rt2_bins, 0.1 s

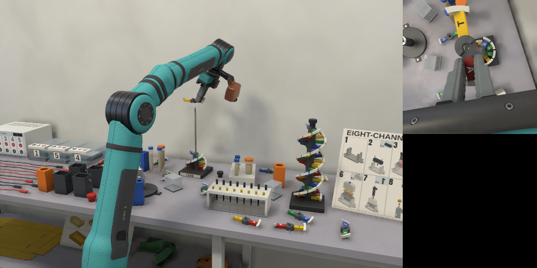R 746 132 349, -7 46 -89, 99 17 1, 13. Base. Camera -493 -777 590, 78 57 -25, 58 -81 -1

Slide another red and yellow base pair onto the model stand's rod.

0 129 128 125 128 128 128 255 128 128 128
